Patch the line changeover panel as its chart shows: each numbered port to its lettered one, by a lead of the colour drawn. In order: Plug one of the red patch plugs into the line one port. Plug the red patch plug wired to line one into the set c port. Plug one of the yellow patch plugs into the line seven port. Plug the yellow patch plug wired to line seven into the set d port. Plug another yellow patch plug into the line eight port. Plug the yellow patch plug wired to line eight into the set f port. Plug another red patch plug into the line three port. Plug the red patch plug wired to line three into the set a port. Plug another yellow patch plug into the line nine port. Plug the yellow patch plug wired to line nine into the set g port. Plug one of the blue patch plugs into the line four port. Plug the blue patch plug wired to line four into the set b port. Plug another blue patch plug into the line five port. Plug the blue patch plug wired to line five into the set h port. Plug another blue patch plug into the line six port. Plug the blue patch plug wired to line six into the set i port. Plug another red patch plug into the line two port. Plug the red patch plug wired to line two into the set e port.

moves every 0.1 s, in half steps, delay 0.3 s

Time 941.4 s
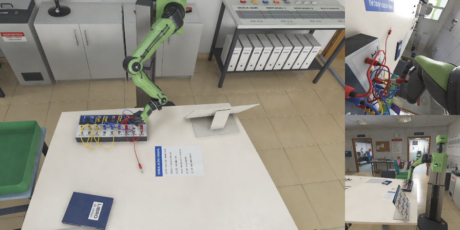C551 R464801479408539496503497400001t515534607i521556608m507545562r490543556e465722512

R499502501486512500500
R499502501492506500500
hold
hold
Rt504509495
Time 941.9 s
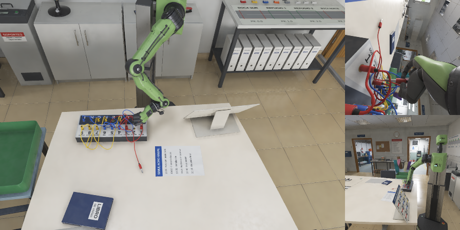C551 R463802479409541502488480403001t515534607i521556608m507545562r490543556e467727514

R500510500e499510499
R500526500e499528499
R501540501e500540500
R501542501e500542500
R501536501t502511495i499490495e500536500
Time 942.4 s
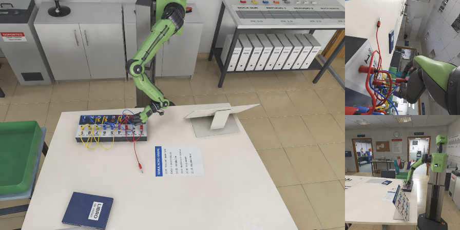C551 R463803479409541502488478403002t516534607i521556608m507545562r490543556e467728514

R500518500
R500504500
hold
hold
R501502501507492496500
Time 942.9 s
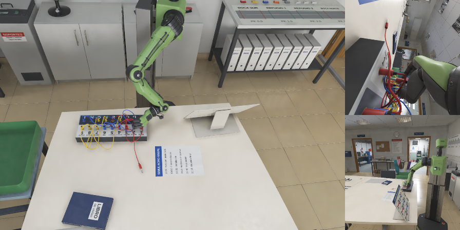C551 R463812479409541502488478403002t516534607i518556608m507545562r490543556e467738514

R501504504513484493500
R501504504511486495500
R501506504509492497500
R501504501504496499500
hold
